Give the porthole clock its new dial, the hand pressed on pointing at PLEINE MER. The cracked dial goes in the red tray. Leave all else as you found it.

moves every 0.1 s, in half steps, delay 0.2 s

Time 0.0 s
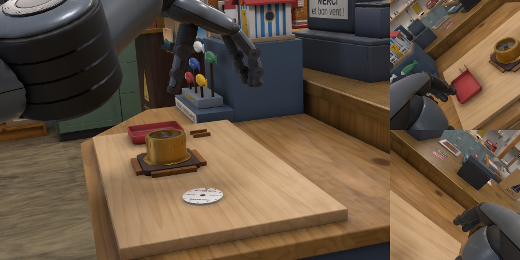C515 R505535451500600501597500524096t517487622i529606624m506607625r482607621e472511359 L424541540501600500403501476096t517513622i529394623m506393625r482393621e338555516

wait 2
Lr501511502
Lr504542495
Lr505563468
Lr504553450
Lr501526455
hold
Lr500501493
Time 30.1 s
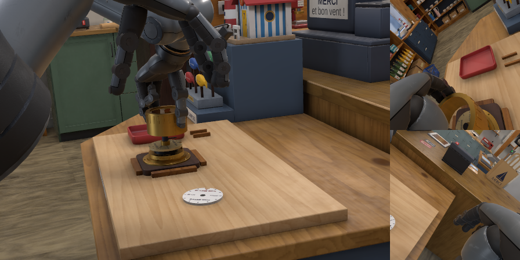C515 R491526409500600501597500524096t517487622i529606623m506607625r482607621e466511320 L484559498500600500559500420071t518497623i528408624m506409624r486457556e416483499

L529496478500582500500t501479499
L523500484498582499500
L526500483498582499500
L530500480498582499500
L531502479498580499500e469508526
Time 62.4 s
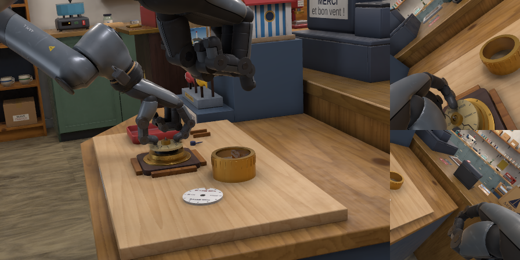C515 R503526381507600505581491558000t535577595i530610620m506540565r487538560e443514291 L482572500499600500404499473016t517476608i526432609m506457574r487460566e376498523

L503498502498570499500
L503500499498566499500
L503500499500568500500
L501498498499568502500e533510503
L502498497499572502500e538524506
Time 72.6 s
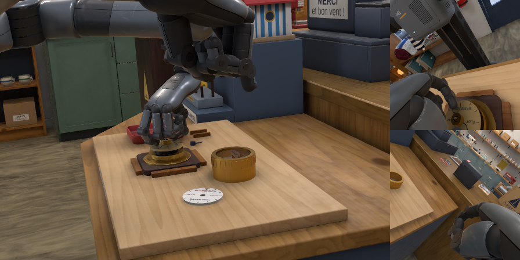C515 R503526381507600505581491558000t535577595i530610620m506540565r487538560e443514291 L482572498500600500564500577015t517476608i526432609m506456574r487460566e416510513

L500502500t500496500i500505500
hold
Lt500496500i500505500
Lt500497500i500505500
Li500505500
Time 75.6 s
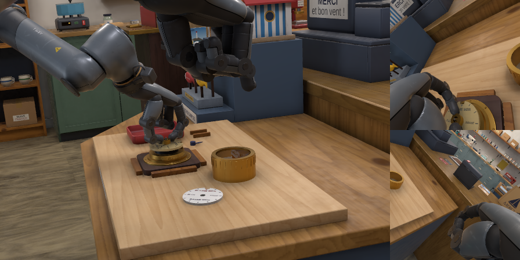C515 R503527381507600505581491558000t535577595i530610620m506540565r487538560e443514291 L482572500500600500443500418005t517470607i525442610m506455563r487458557e389502523

L499502497499398502500
L499502497499400502500
L499502497499412502500e558488460
L499502497499424502500e548466454
L500502496500434500500e540452447
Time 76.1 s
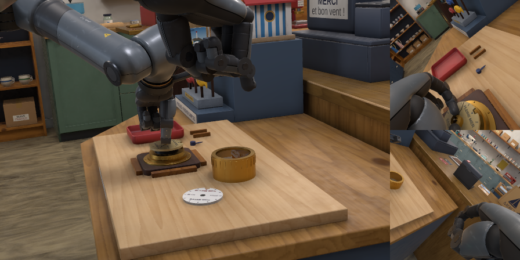C515 R503527381507600505581491558000t535577595i530610620m506540565r487538560e443514291 L481572499501600500543500410005t516470607i525442609m506455563r487458557e413501512

L501502498500460500500e525462461
L502500501500486500500
hold
Lt503496499i500506497r500499499
Lt502496499i500505497
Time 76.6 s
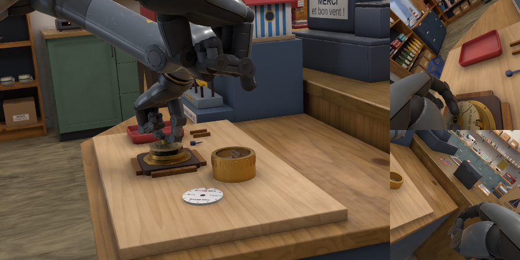C515 R503527381507600505581491558000t535577595i530610620m506540565r487538560e443514291 L481572499500600501574500433005t516470607i525442609m506455563r487458557e419494504

Lt501499500i500502499r500500499
Lt500501500i500499500r500501501e501492494
L500502500
Lt500502500i500498500
Lt500503500i500497500
Lt500507501i501492500m500500502r500500501
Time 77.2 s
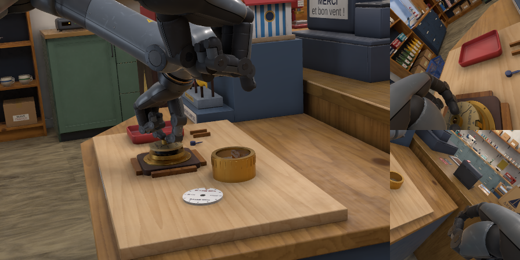C515 R503527381507600505581491558000t535577595i530610620m506540565r487538560e443514291 L481572499500600501574500433006t516471607i525441610m506455563r487458557e419492504

Lt501506500i501491500m500501506r500501505
Lt501502500i501494499m500500506r500501505
Lt501499500m500500506r500501506
Lm500500506r500501505
hold
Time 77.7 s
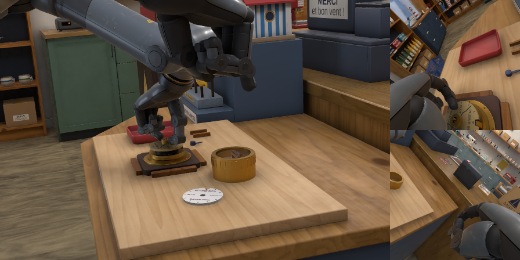C515 R503527381507600505581491558000t535577595i530610620m506540565r487538560e443514291 L481572499500600500574500433017t517477608i526432609m506456568r487459562e419493504

L500500500500506500500m500501504
L501498503500542500500r500500501e484482504
L500498504500582500500
L498498503498600499500
L498500503498602499500
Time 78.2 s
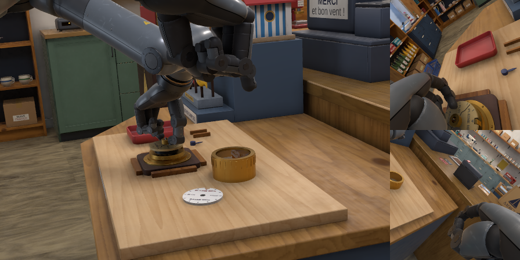C515 R503527381507600505581491558000t535577595i530610620m506540565r487538560e443514291 L481572499500600500564500424015t517476608i526432609m506456575r487460566e418491504

L501500503500602500500
L502500504500602500500
L502500504498602499500
L501500503498602499500e405522537
L502500501498602499500
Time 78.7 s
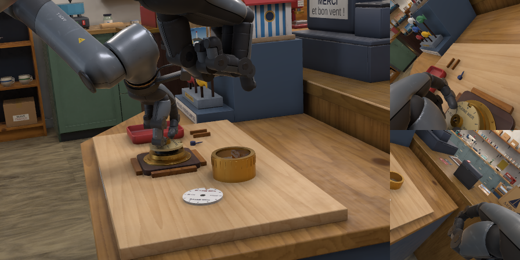C515 R503527381507600505581491558000t535577595i530610620m506540565r487538560e443514291 L482572500500600500474500403015t517476608i526432609m506457575r487460566e399491515

L503500502498602499500
L502502504498598499500
L502500504498594499500
L503498502498584499500
L503500502498574499500
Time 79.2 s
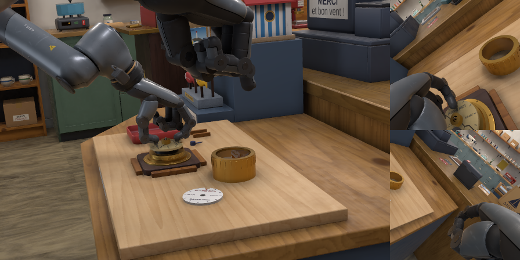C515 R503527381507600505581491558000t535577595i530610620m506540565r487538560e443514291 L482572500499600501403499475015t517476608i526432609m506457575r487460566e375498523

L503500499500570500500
L503498499500570500500
L501498498499570502500e529508503
L501500498499570502500e534520506
L499502497499580502500
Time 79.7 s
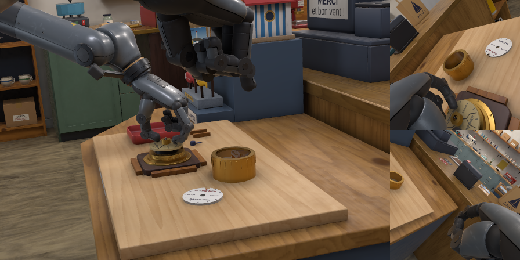C515 R503527381507600505581491558000t535577595i530610620m506540565r487538560e443514291 L483572500500600501410500543015t517476608i526432609m506457575r487460566e378498523

L501500494498594499500
L501498494497602501500
L499500495499604502500
L499502495499604502500
L498502496500604500500
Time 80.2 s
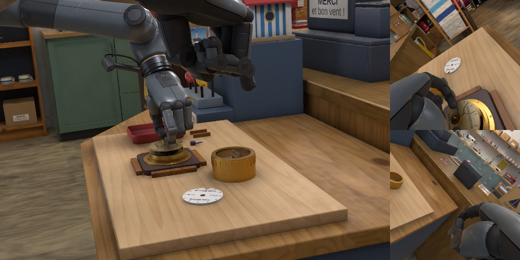C515 R503527381507600505581491558000t535577595i530610620m506540565r487538560e443514291 L483572499501600500462500592015t517476608i526432609m506457575r487460566e391503523

L497502498502604501500e584518463
L497502498503600502500
L498500499503570502500
hold
L498500503502506501500
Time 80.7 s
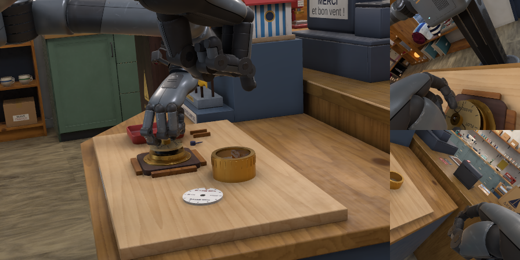C515 R503527381507600505581491558000t535577595i530610620m506540565r487538560e443514291 L483572498501600499554500584015t517476608i526432609m506457575r487460566e413509515

hold
hold
L500500500502498501500t500498500i500501501
Lt500495500i499504501
Li499505500
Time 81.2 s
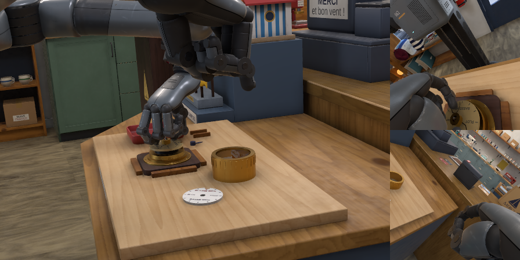C515 R503527381507600505581491558000t535577595i530610620m506540565r487538560e443514291 L483572498500600500565500576015t517476608i526432609m506457575r487460566e416510513

Li499505500
Lt500498500i499506500
L500498500501500503500
Lt500498500i499506500
L500500500500492500500i500500499
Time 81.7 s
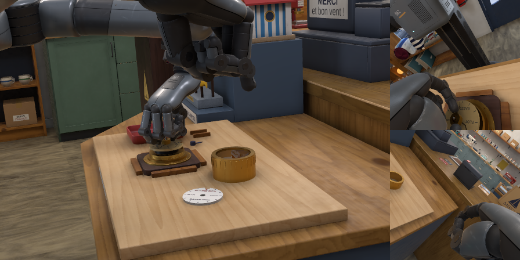C515 R503527381507600505581491558000t535577595i530610620m506540565r487538560e443514291 L483572498500600500564500577007t517471608i525438609m506457575r487460566e416510513

L502500501501456498500t500501499i500502498
L501500503501418498500t501499498i500504497m500500499r500500499e445482531
L500500504500402500500t501496498i500507497m500500497r500500497
L500498504501398498500t501494497i499508496
L501498505501396498500m500500497r500500497e410476529
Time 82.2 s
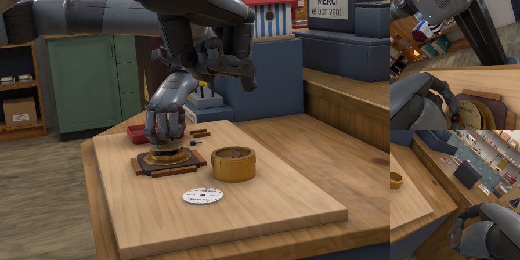C515 R503527381507600505581491558000t535577595i530610620m506540565r487538560e443514291 L483572498499600501528499596005t517470607i525441609m506457574r487460566e406507518

L501498505501396498500t501494498i499509496m500500497r500500497
L500498507501398498500m500500497
L498500508501402498500m500500497r500500497
L498500508501410498500m500500497r500500497
L499500506501420498500m500500497
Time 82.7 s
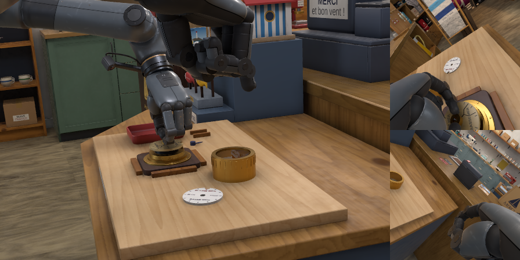C515 R503527381507600505581491558000t535577595i530610620m506540565r487538560e443514291 L483572499499600501437498578004t517469607i525441610m506456569r487460561e383502524

L499502506501426498500m500500497r500499498e463494500
L497502505501426498500
L497500505501426498500m500499498r500499498
L497500505501422498500
L495500504501414498500
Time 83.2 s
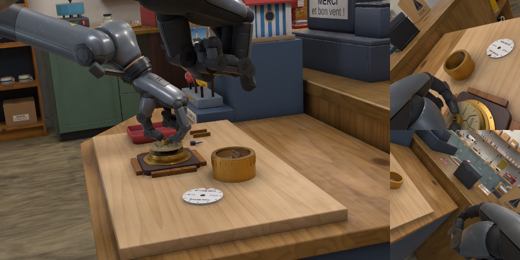C515 R503527381507600505581491558000t535577595i530610620m506540565r487538560e443514291 L483571499499600501402499521004t517469607i525441610m506456566r487459558e374501524

L495500504503408499500m500499499r500498499
L496500502503402499500
L495500501503398499500e576488489
L496500500503398499500
L496500500503398499500
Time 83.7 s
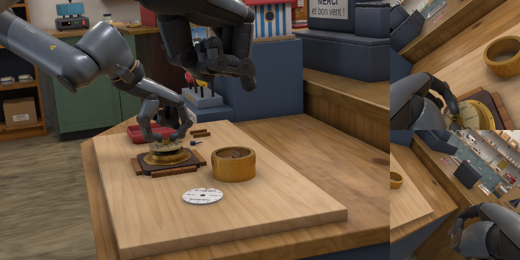C515 R503527381507600505581491558000t535577595i530610620m506540565r487538560e443514291 L482571500499600500418499443005t517469607i525441610m506455564r486457556e381502524

L496500500501396498500e591492467
L497500498500398500500
L497500498502398501500
L498500496502398501500e572500459
L498502496502398501500e563474447
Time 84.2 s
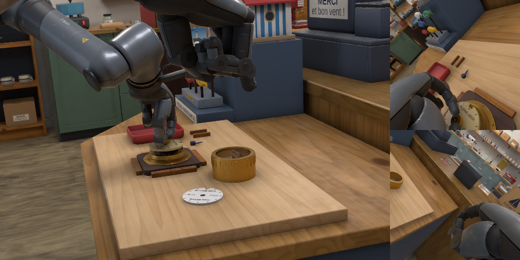C515 R503527381507600505581491558000t535577595i530610620m506540565r487538560e443514291 L481571499500600500501500400005t517470607i525442610m506455564r486457556e404499517

L500500496503408499500e553458441
L499500497501446498500e530468460
hold
L500500500500498500500i499509494
Lt501495499i499508495
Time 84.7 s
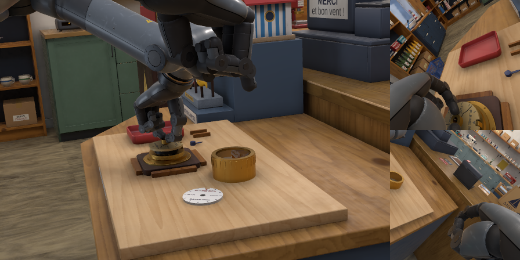C515 R503527381507600505581491558000t535577595i530610620m506540565r487538560e443514291 L481572499499600501574501433005t517470607i525442610m506455564r486457556e419493504

Lt502496499i500507495
Lt502498500i500505496
Lm500501501r500501501
Lt501498500r500501502
L501502498m500501502
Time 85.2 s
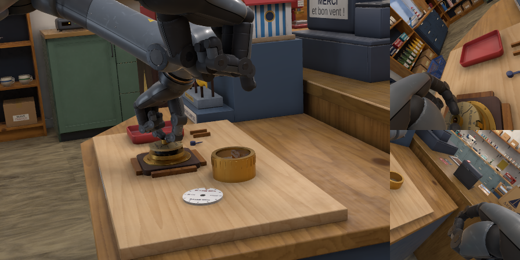C515 R503527381507600505581491558000t535577595i530610620m506540565r487538560e443514291 L481571499499600501575501434005t517470607i525442609m506455564r486457556e419493504

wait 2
Li500504498
Lt500499500i500501499
Lt500501500i500499500m500500499e501492494
Lt500502500i500499500
Lt500503500i500498500
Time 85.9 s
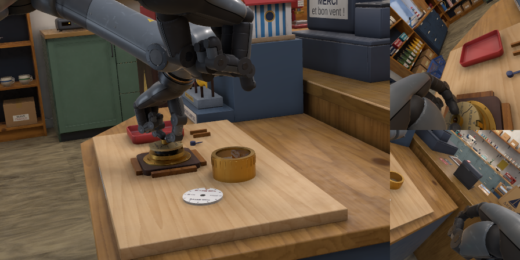C515 R503527381507600505581491558000t535577595i530610620m506540565r487538560e443514291 L481571499500600501575501434005t517470607i525441609m506456566r487458558e419493504

L500500500t500503500i500497500
Lt500506500i501491500m500500502r500501502
Lt500504501m500500506r500501505
Lt500502501m500501507r500502506
Li500499500m500500506r500501505
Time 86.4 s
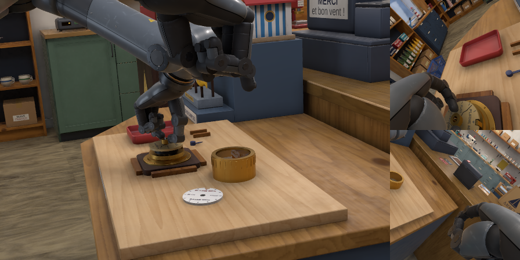C515 R503527381507600505581491558000t535577595i530610620m506540565r487538560e443514291 L481572499499600501575501434013t517475607i526435609m506456566r487458559e420492503

Lm500500504r500501504
Lm500500503
L500500500500510500500m500500502r500500502
L499500502498544499500e481482505
L498500503497578501500
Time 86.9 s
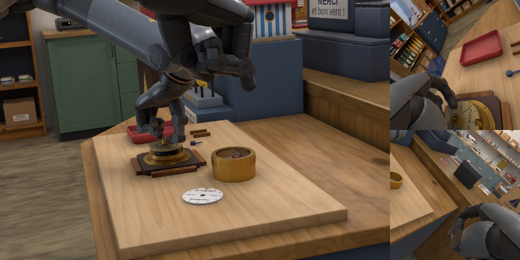C515 R503527381507600505581491558000t535577595i530610620m506540565r487538560e443514291 L481572499499600501573501431015t517476608i526432609m506456574r487460566e419492503

L498498503499594502500
L498498503500596500500
L501500503498594499500
L502500504498594499500
L502500504498594499500
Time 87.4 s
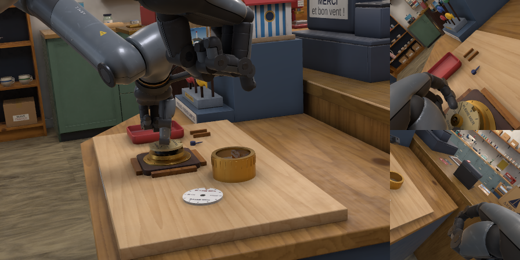C515 R503527381507600505581491558000t535577595i530610620m506540565r487538560e443514291 L481572499499600500507500400015t517476608i526432609m506456574r487460567e409489509

L501500503498594499500
L501500503498596499500
L502500504498596499500
L502500504497594501500
L502502504497592501500
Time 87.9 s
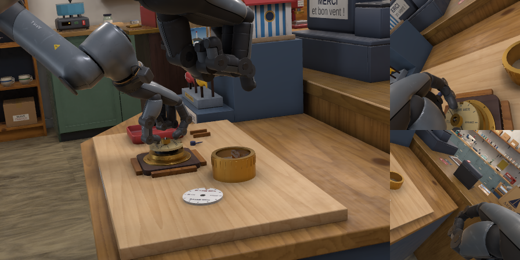C515 R503527381507600505581491558000t535577595i530610620m506540565r487538560e443514291 L482571499499600500425500433015t517476608i526432609m506456575r487460567e387495521

L503500502498586499500
L503500502498578499500e482494499
L503500502497574501500
L504498500497572501500e512498500
L503498499500570500500
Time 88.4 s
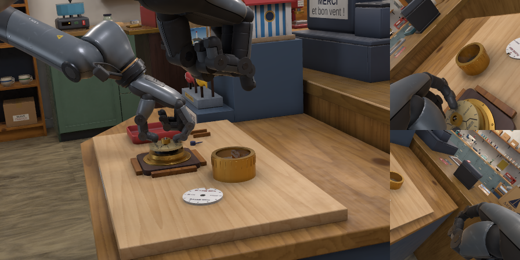C515 R503526381507600505581491558000t535577595i530610620m506540565r487538560e443514291 L482572500499600501400499509015t517476608i526432609m506456575r487460567e374498523

L500500500500572500500e530514504
L501500498499578502500e543526506
L500502496499584502500
L501500494497590501500
L501498494497576501500
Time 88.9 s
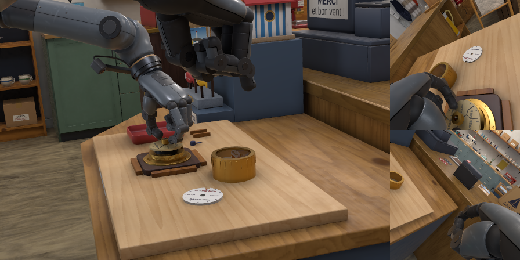C515 R503526381507600505581491558000t535577595i530610620m506540565r487538560e443514291 L483572500500600501435499576015t517476608i526432609m506456575r487460567e384501524

L499500497497540501500
L498500499500512500500
hold
L497500501
Lt501495500i500505500
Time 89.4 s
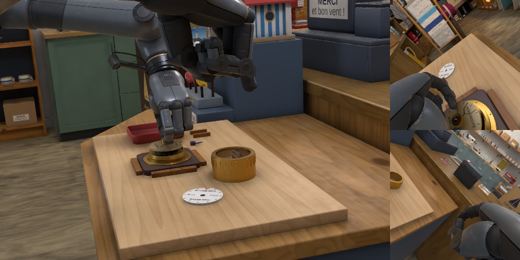C515 R503527381507600505581491558000t535577595i530610620m506540565r487538560e443514291 L483571499500600500466500594015t517476608i526432609m506456575r487460567e392504523

L499502502
L498502503499500502500i499505500
Li500505500
Lt500499500i500505500
Lt500498500i500501500
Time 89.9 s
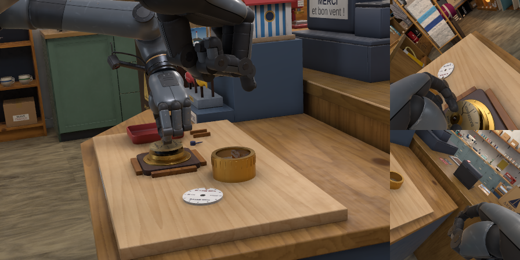C515 R503527381507600505581491558000t535577595i530610620m506540565r487538560e443514291 L483572499499600500466500594008t518471608i525437609m506456575r487460567e392504523

Lt500497500
hold
L499500502500482500500t500501499i500502499
L501500503502444501500t500499498i500504498m500500499r500500499
L498500503503418499500i500505498m500500497r500500497
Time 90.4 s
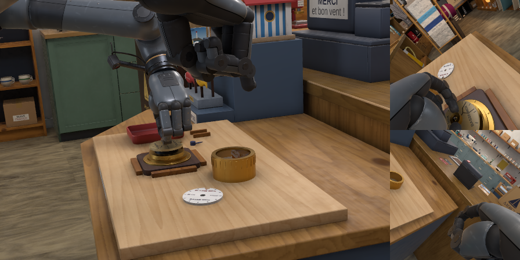C515 R503527381507600505581491558000t535577595i530610620m506540565r487538560e443514291 L483572499499600500464500593005t518469608i525438609m506456575r487460567e392504523

L497500505503414499500t500497499e433482503
L497500505501418498500t500497499i499505498m500500497r500500497
L498500503501424498500t501496499i500506497m500500497r500500497
L498500503501426498500i500507497m500500497r500500497
L498500503501426498500t501495498i500508496m500500497r500500497
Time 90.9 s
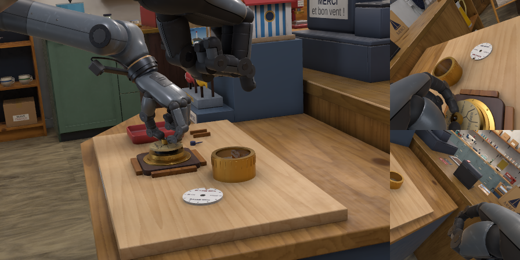C515 R503527380507600505581491558000t535577595i530610620m506540565r487538560e443514291 L483572500499600501411499546004t517468607i525439609m506456571r487460563e378501524

L496500502501426498500m500500497r500500497
L496500502501424498500m500500497
L496500502501416498500m500500497r500499498
L496500502501408498500m500500497r500499498e543494497
L497500501500406500500
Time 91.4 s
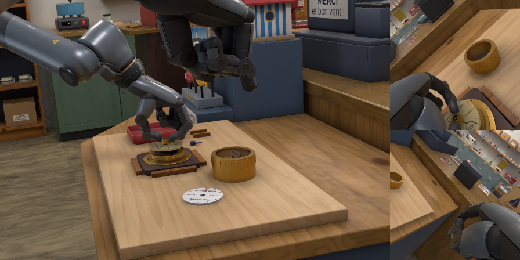C515 R503527381507600505581491558000t535577595i530610620m506540565r487538560e443514291 L482571500499600500405499469004t518468607i525440609m506456566r487459559e375502524

L497500501500404500500
L498502499502404501500m500499499r500499499e584490482
L498502499502404501500
L499502497502404501500
L499502497502404501500e583494465
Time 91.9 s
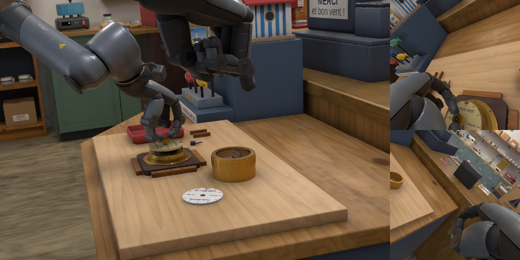C515 R503527381507600505581491558000t535577595i530610620m506540565r487538560e443514291 L481571500499600500457500410004t517469607i525442608m506456564r487458557e390500522

L499502497502404501500
L500502496502404501500
L500502496499404502500e561484454
L502502497499408502500e556458440
L503498499500436500500e537460452
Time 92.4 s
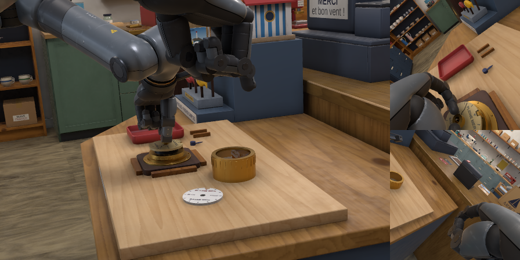C515 R503527381507600505581491558000t535577595i530610620m506540565r487538560e443514291 L480571499500600501545501410005t516470607i525442608m506455563r486458557e411500513

L502494501
L502496501498494499500e503488490
Lt502492498i499506498r500499500
Lt502491497
L500500500t502493498i500504499
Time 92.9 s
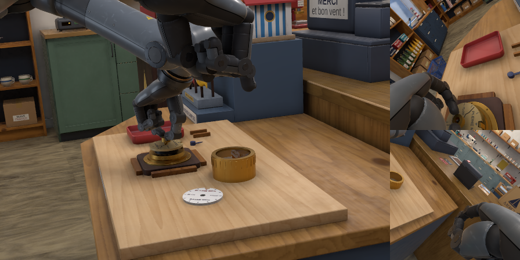C515 R503527381507600505581491558000t535577595i530610620m506540565r487538560e443514291 L481570499500600501575501433005t517470607i525442608m506455563r486458557e419492504

Lt502495498i500503498
Lt502496498i500503498m500500501r500501501
Lt501497499i500502499
Lt500499500i500501500m500501500r500499500e500494496
Lt500501500i500499500m500500499r500499499
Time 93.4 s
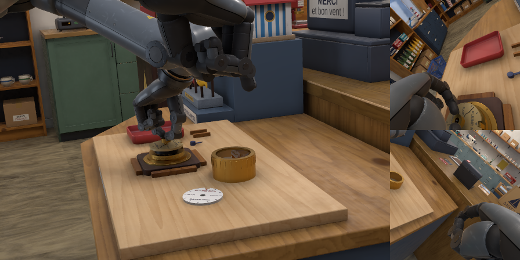C515 R503527381507600505581491558000t535577595i530610620m506540565r487538560e443514291 L481570499499600500575501433004t517469608i525442609m506455564r487458557e419492504

Lt500502500i500498500
Li500497500
Lt500504500i501494500m500500502r500501502
Lt500506500i501491500m500500506r500502505
Lt501504500m500502507r500503506
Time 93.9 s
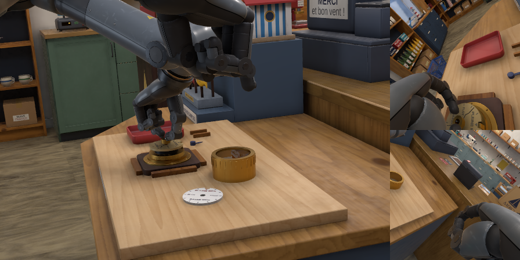C515 R503527381507600505581491558000t535577595i530610620m506540565r487538560e443514291 L481570499499600500575501433007t517471608i525440609m506455563r486457556e419491503

Lm500501508r500502507
Li500499500r500501505
Lm500499504r500500504
hold
L500500500500516500500m500500502e496486495
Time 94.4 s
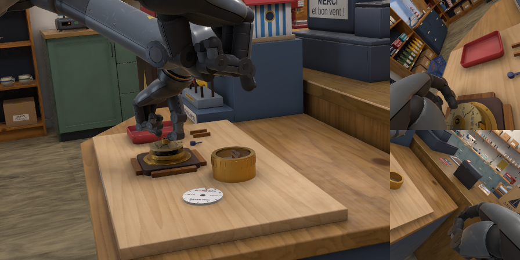C515 R503527381507600505581491558000t535577595i530610620m506540565r487538560e443514291 L481570499499600500575501433015t518475608i526432609m506457573r487460565e419491503

L499504502500554500500
L498506503500586500500
L498504503498598499500
L500500504497600501500
L501500505500598500500
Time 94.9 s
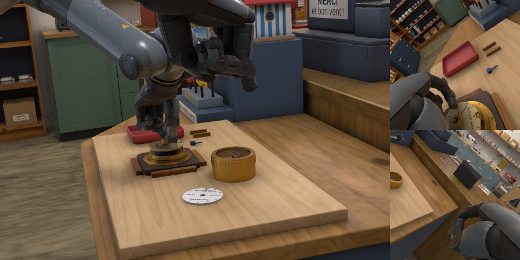C515 R503527381507600505581491558000t535577595i530610620m506540565r487538560e443514291 L481571499499600500528500404015t518476608i526432609m506456575r487460566e411489508

L502500504498598499500
L502500501498598499500
L501500503498600499500
L502502504498600499500
L502502504497598501500
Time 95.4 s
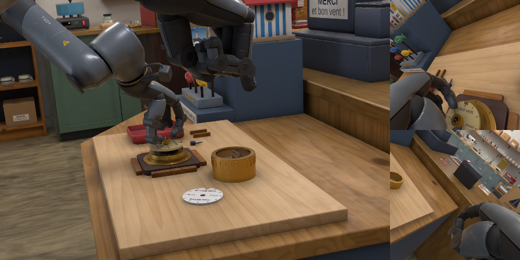C515 R503527381507600505581491558000t535577595i530610620m506540565r487538560e443514291 L481571500499600500446500416015t518476608i526432609m506456575r487460566e394492518

L502500504497598501500
L502500504498584499500
L502498504498544496500
hold
hold
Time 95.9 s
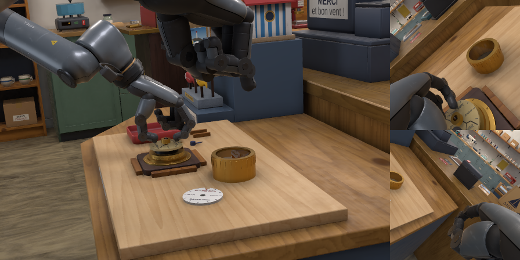C515 R503527381507600505581491558000t535577595i530610620m506540565r487538560e443514291 L482571500499600501401499484015t518476608i526432609m506456575r487460566e375498523

L502500501500500500500
hold
L500502500t500495500i500504500
Li500505500
L501502498i500505500
